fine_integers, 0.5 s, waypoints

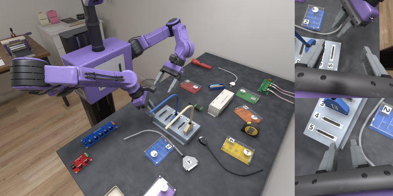R 429 -10 101, 45 28 -85, 53 -85 0, 30. L 416 88 190, -4 -72 -70, -100 7 -1, 80. Base. Camera 768 -433 681, -49 56 -67, 76 65 -1
42860,-1028,10130,-27746,-7897,-7888,3025,41629,8821,19036,16839,-18066,7225,7986,0,0,0

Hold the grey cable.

41947,-9784,5400,-24255,-13596,-7081,3025,41602,8799,19048,16839,-18073,7217,7986,-1,0,-2
